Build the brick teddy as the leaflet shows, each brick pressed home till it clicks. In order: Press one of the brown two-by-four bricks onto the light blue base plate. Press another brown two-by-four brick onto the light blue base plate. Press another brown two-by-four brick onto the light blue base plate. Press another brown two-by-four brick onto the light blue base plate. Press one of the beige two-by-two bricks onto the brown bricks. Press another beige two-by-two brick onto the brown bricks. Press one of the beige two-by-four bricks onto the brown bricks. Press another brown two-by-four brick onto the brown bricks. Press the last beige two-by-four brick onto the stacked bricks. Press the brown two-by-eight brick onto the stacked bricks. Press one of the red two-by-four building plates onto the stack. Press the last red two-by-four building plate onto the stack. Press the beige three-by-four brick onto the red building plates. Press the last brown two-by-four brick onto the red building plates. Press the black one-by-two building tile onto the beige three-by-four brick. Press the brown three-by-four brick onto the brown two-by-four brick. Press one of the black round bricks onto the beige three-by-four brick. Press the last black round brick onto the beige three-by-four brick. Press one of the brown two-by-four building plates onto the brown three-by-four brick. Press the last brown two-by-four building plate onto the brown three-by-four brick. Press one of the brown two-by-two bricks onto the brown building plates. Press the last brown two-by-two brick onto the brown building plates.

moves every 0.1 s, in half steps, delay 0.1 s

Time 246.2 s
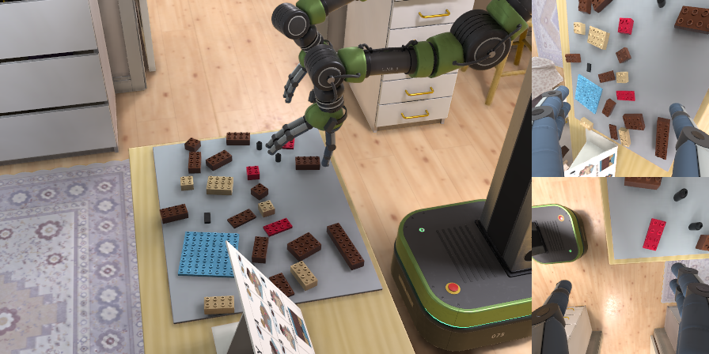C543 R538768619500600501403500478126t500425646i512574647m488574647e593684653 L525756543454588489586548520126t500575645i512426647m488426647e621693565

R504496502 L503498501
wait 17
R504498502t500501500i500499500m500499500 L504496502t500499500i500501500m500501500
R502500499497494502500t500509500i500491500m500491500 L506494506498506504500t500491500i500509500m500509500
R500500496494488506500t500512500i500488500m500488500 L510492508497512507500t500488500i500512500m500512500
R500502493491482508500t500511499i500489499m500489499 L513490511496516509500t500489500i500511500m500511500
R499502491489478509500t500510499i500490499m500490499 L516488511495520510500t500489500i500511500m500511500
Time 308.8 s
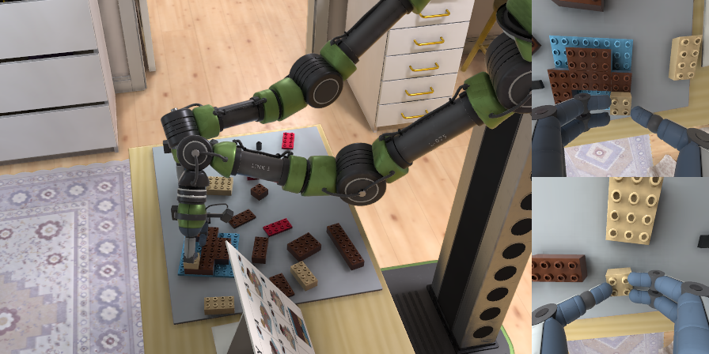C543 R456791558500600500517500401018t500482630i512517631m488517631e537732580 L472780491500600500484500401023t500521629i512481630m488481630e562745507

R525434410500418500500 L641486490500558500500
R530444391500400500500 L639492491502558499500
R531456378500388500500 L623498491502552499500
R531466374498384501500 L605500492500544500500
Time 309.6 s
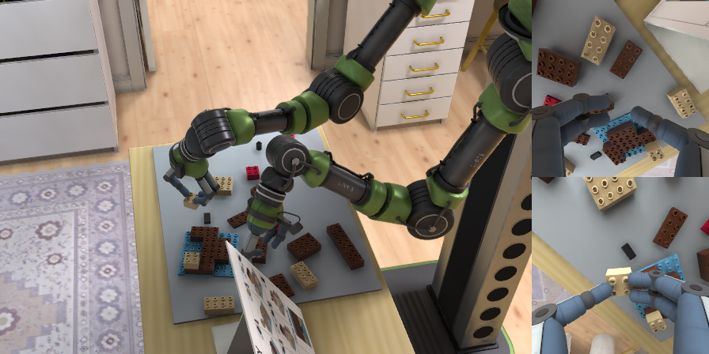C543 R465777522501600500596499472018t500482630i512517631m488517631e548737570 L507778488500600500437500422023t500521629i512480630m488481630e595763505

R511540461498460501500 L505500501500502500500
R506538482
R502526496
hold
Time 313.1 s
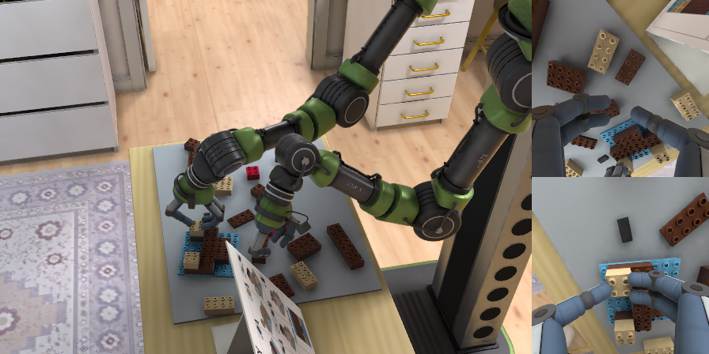C543 R466788515500600500600500495019t500481629i512517630m488518629e550738570 L511776489500600500436500423023t500521629i512480630m488481630e598763505

R501486502 L564458513
R501472502 L558460511
R501458502t500499500i500501500 L547468509
R501452502t500495501i500505501m500505501 L535478507
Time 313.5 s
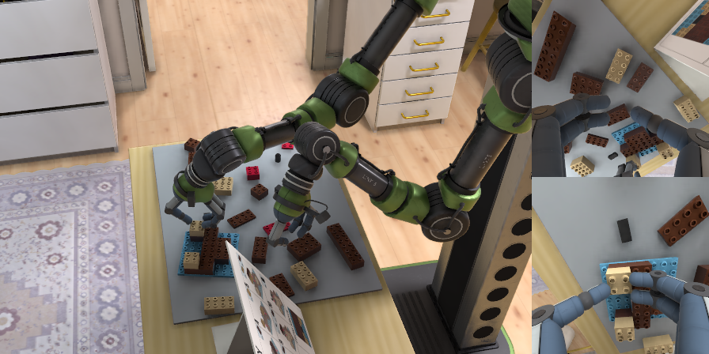C543 R466784515500600500600500495022t500480629i512519630m488519630e550738570 L521770490499600500436499423023t500521629i512480630m488481630e602765505

R501456502t500487500i500513500m500513501 L520488506
R501466502501500502500t500487503i500514503m500514504
R503480501m500510503 L504496502
R503490501
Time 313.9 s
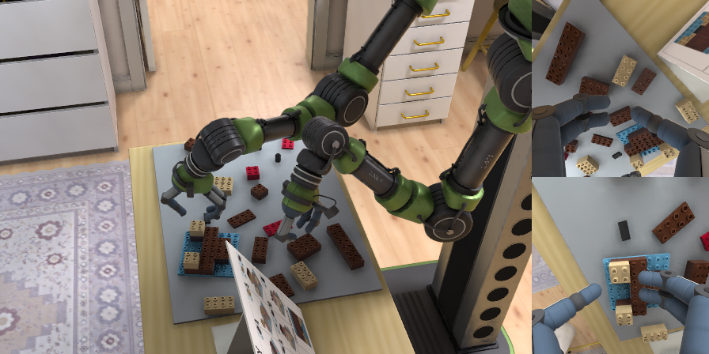C543 R466779515500600500600500495048t500467632i512532633m488532633e550737569 L523768491500600500436500423023t500521629i512480630m488481630e603765505

hold
Rt500499500
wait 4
R502498503
hold
hold
hold
B500501500
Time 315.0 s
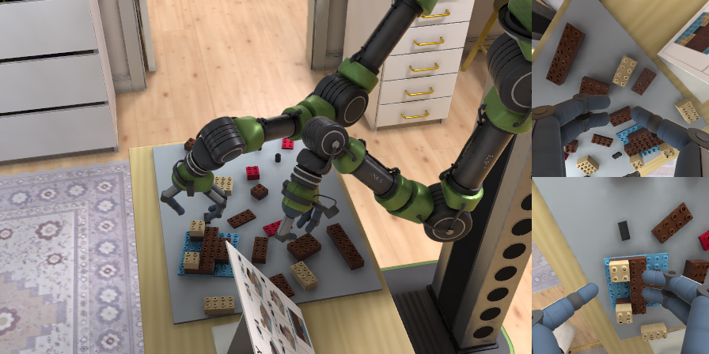C543 R466778515500600500600500495051t500465632i512533633m488533633e550737569 L523768491500600500436500423023t500521629i512480630m488481630e603765505

B500508500
B500521500
B499536500
B499547500
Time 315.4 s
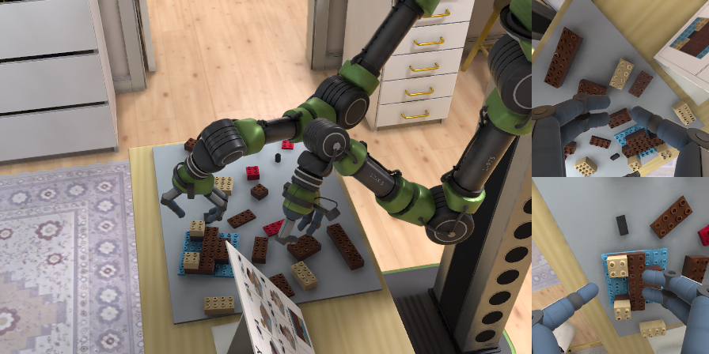C543 R468778509500600499600500495051t500465632i512533633m488533633e551737562 L525768485500600499436499423023t500521629i512480630m488481630e605765497

B499553500
B499553500
B499548499
B500538499
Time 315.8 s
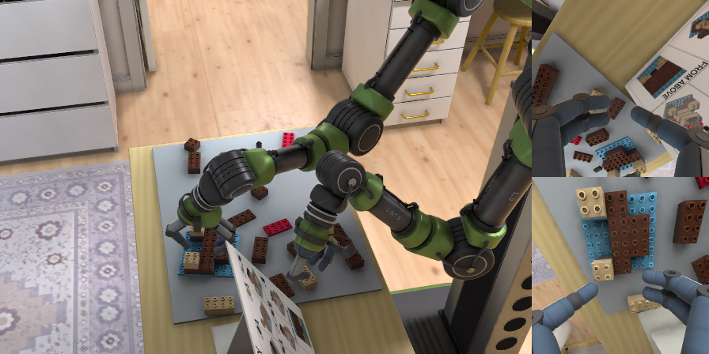C543 R473778484500600501600500495051t500465632i512533633m488533633e556737540 L530768460500600501436500423023t500521629i512480630m488481630e610765476

B500525500
B500510500
hold
R502498508
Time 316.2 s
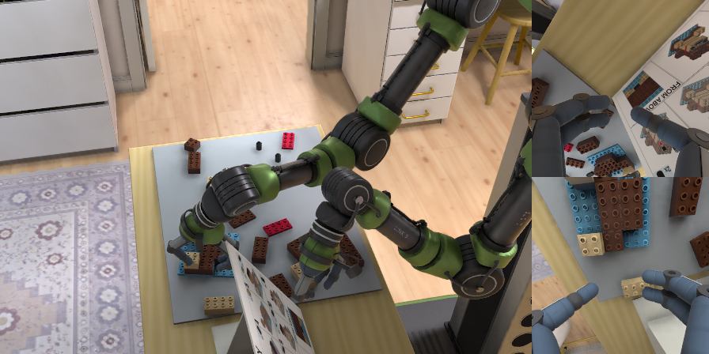C543 R474778479500600500600500495051t500465632i512533633m488533633e557737534 L531768455500600500436500423023t500521629i512480630m488481630e611765469

hold
hold
hold
hold
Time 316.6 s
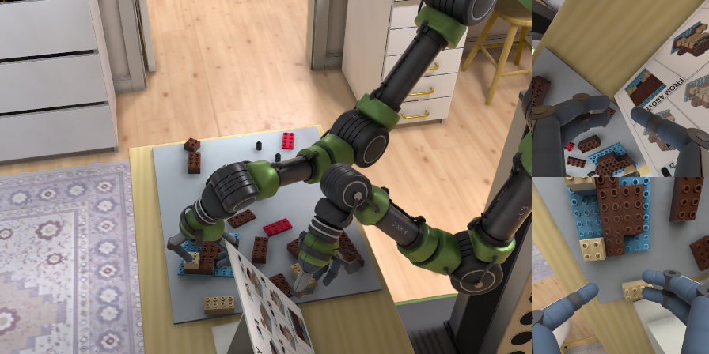C543 R474778480500600500600500495051t500465632i512533633m488533633e557737534 L531768455500600500436500423023t500521629i512480630m488481630e611765469

hold
hold
hold
hold
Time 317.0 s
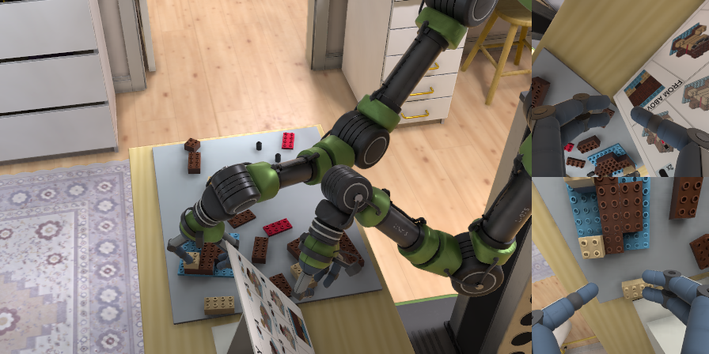C543 R474778480500600500600500495051t500465632i512533633m488533633e557737534 L531768455500600500436500423023t500521629i512480630m488481630e611765469

hold
hold
R501494502 L501494502
R501480502e497480499 L501480502e497482499
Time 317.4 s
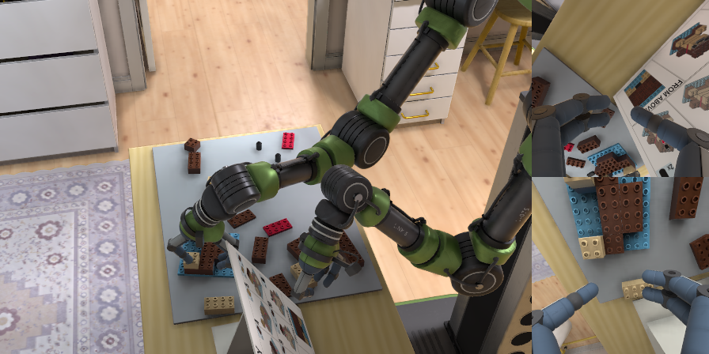C543 R474778480500600500600500495051t500465632i512533633m488533633e557737534 L531768455500600500436500423023t500521629i512480630m488481630e611765469

R501462502e497462499 L501462502e497464499
R502444503e497446499 L501444502e496448500
R504434502e497442499 L504436502e493442500
R504434502e497442499 L504434502e493442500
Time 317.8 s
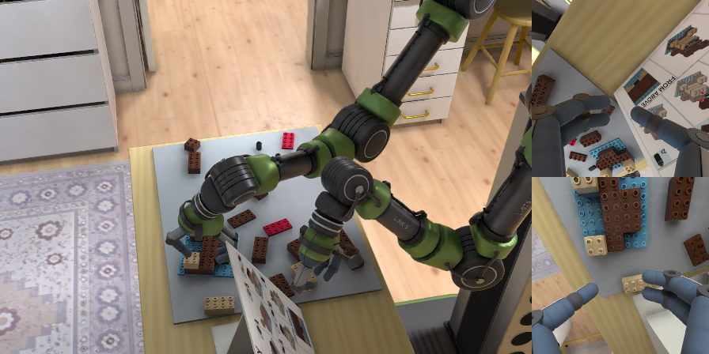C543 R474770480500600500600500495051t500465632i512533633m488533633e557730534 L531760455500600500436500423023t500521629i512480630m488481630e610758469

R503440501e497442499 L504440502e496444500
R501454502e497444499 L501454502e503446501
R501472502e498460501 L501472502e507462500
hold
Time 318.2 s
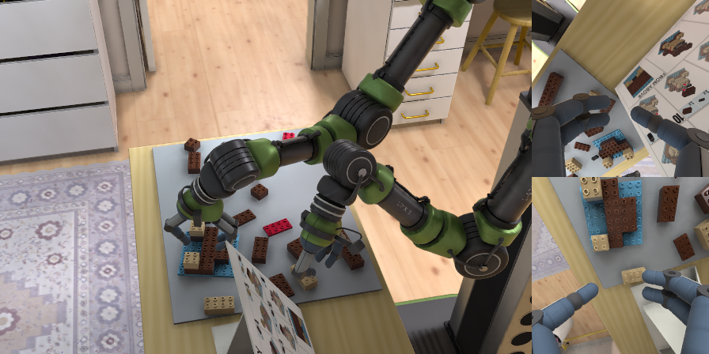C543 R474762479500600500600500495051t500465632i512533633m488533633e557722534 L531752455500600500436500423023t500521629i512480630m488481630e610749469

hold
hold
L501498502
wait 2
R500500519500508500500
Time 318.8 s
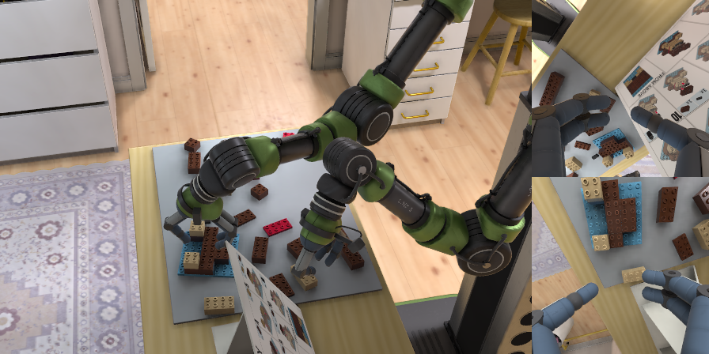C543 R474762480500600500600500495051t500465632i512533633m488533633e557721534 L531752455500600500436500423023t500521629i512480630m488481630e611749469

R497504542500516500500
R492510575500530500500
R488514601500542500500 L500498504
R485518621500552500500 L493500519500496500500
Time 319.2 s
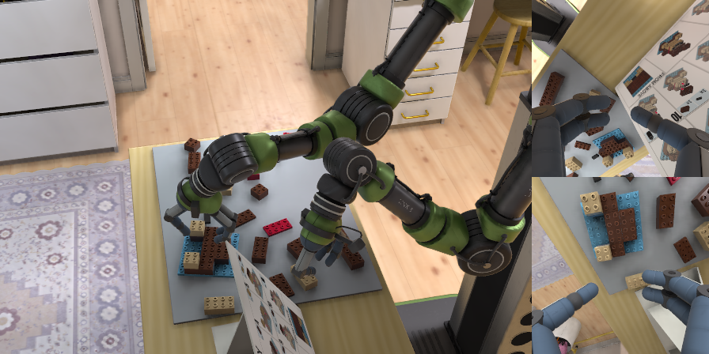C543 R473763489500600500598500481051t500465632i512533633m488533633e558724538 L531752455500600500436500423023t500521629i512480630m488481630e611749469

R484520631500556500500 L481504537500494500500
R482522637500558500500 L462510565500488500500
R481522638500558500500 L446514589500482500500
R482522637500558500500 L433518606500478500500
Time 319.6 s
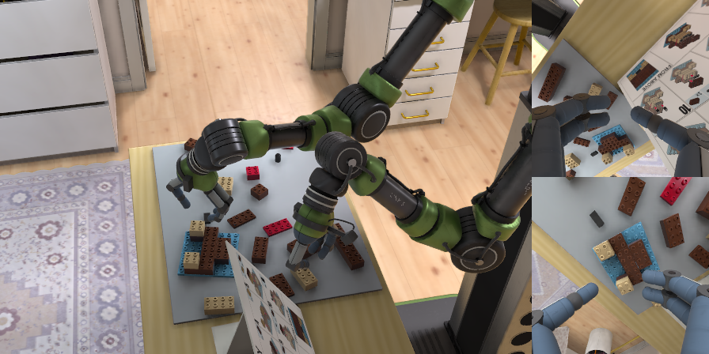C543 R469767511500600500587500450051t500465632i512534633m488533633e558728546 L525754464500600500440500420023t500521629i512480630m488481630e606747472

R482522637500558500500 L427520614500476500500
R482524637502558499500 L421522613500472500500
R482524637503558501500 L416524609500470500500
R484526636503556501500 L408532595500464500500
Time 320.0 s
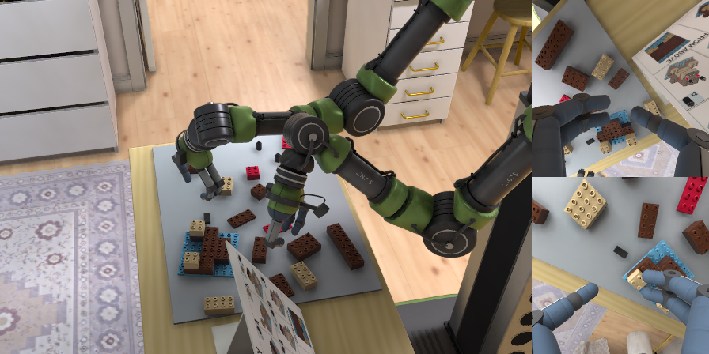C543 R466771534500600500565500424051t500465632i512534633m488533633e556730555 L512757482500600500454500411023t500521629i512480630m488481630e594743479

R483526634500556500500 L401538576501460502500
R483528634500556500500 L397546530501454502500
R483530634500558500500 L398552482501450502500
R485532630502556499500 L411556434501452502500
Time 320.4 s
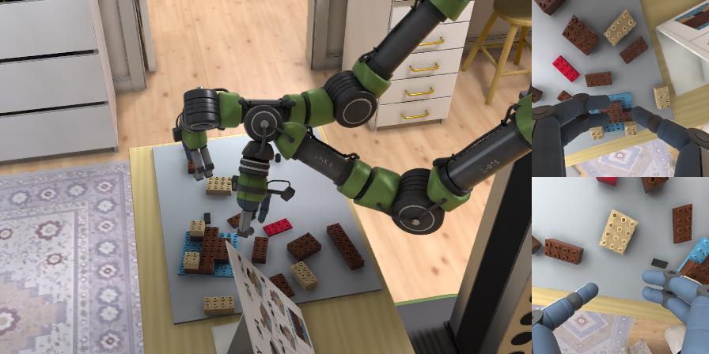C543 R462776556500600499537500407051t500465632i512534633m488533633e553730563 L495765490501600500477500403023t500521629i512480630m488481630e579733484

R486532623502554499500 L429556403501456502500
R487534606501546502500 L446556388499464503500
R491538585501538502500 L458558388498468501500
R495538554501524502500 L472566412498478501500
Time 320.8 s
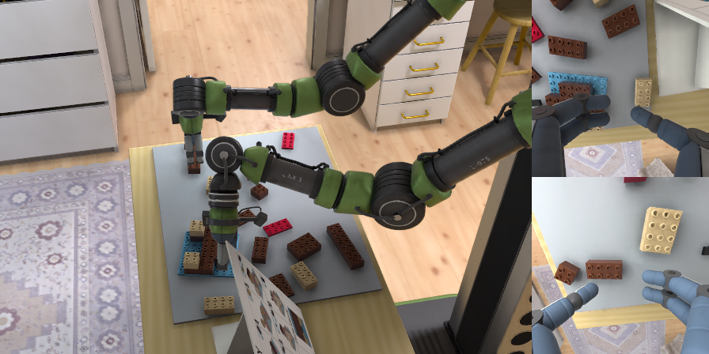C543 R460783575500600500510500400051t500465632i512534633m488533633e548727570 L484775474501600500500500400023t500521629i512480630m488481630e569727479

R500534528 L483568440500486500500
R502524508 L495564468
L499548487
L504528495499498503500
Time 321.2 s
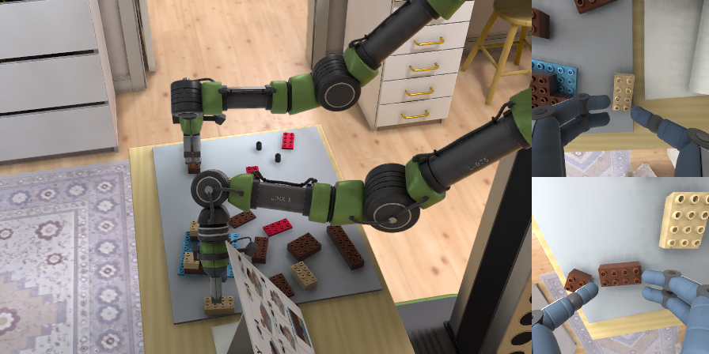C543 R459788579500600500505500400051t500465632i512534633m488533633e547726571 L481786466501600500506500400023t500521629i512480630m488481630e566725476

L503512498
hold
hold
hold
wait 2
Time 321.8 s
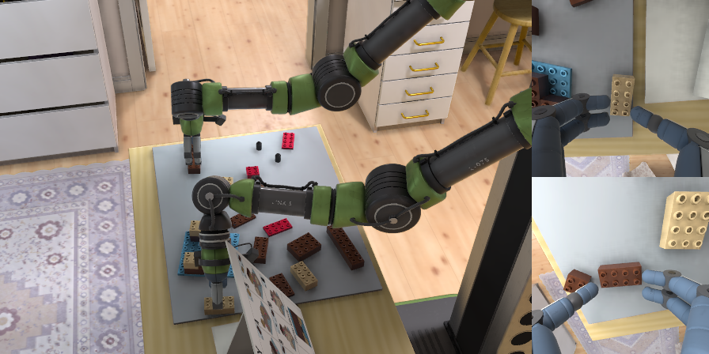C543 R459788579500600500505500400051t500465632i512534633m488533633e547726571 L481787466500600500507500400023t500521629i512480630m488481630e566725476

R503496498 L503498498
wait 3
L503512501
R502498499 L503526501502500499500
L503534501
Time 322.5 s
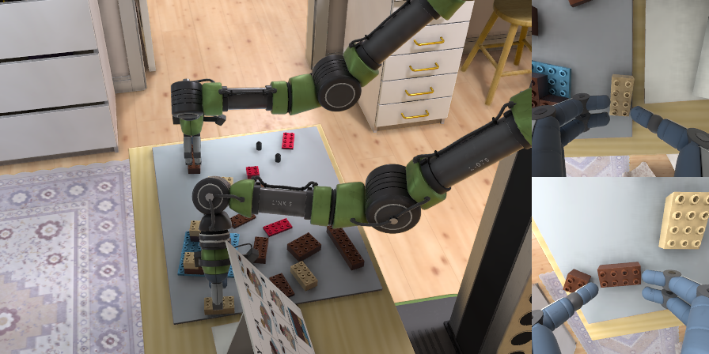C543 R459787578500600500505500400051t500465632i512534633m488533633e547726571 L481788466500600500507500400023t500521629i512480630m488481630e566725476

L502530499
L503522498
hold
L504504500
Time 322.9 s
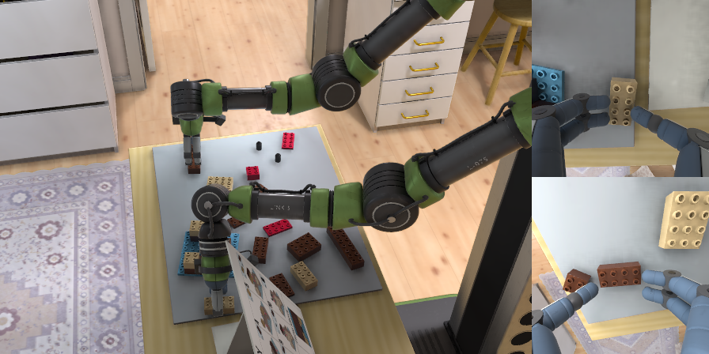C543 R459788578500600500505500400051t500465632i512534633m488533633e547726571 L481793466501600500507500400023t500521629i512480630m488481630e565724475

hold
L503500501t500496500i500504500m500503500
Li500505500m500504500
Lt500495500m500504500
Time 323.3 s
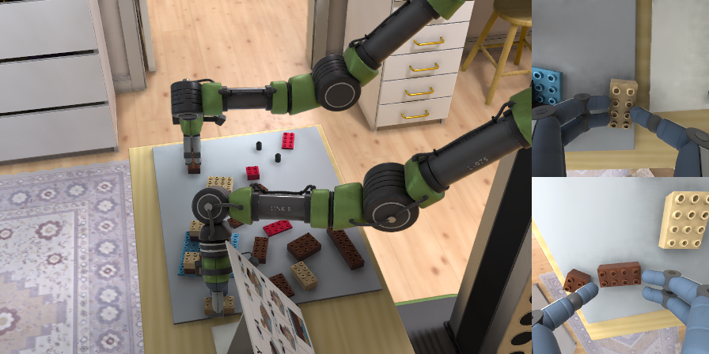C543 R459787578500600500505500400051t500465632i512534633m488533633e547726571 L481794466501600500507500400018t500518629i512483630m488483630e565724476

Lt500500501i500502500m500499500
Lt500496497i500503498m500503498
Lt500491494i500506496m500506497
Lt500487491i500509495m500509496
Lt500487492
hold
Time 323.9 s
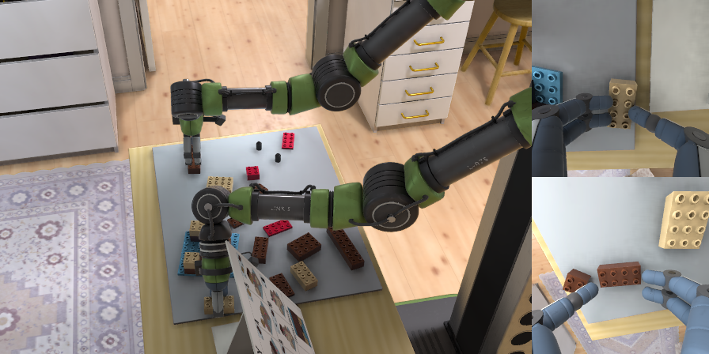C543 R459787578500600500505500400051t500465632i512534633m488533633e547726571 L481794466501600500507500400018t500518629i512483630m488483630e565724476

hold
L503478498
L502458503500506500500
L498438527500536500500
L495432557500574500500
